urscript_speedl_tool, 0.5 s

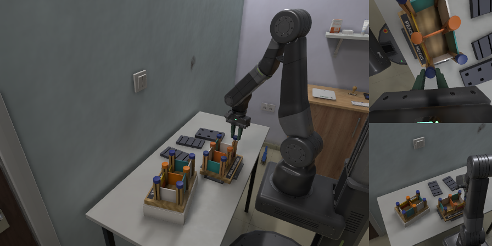R 265 609 991, 0 100 0, -73 0 69, 26. Base. Camera 747, 0 47 88, 100 -1 0

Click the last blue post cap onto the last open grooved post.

speedl(in_tool([-0.002, 0.001, 0.036, 0.00, 0.00, 0.00]), a=5)
rq_move(252)
set_base([0.000, 0.000, 0.000])
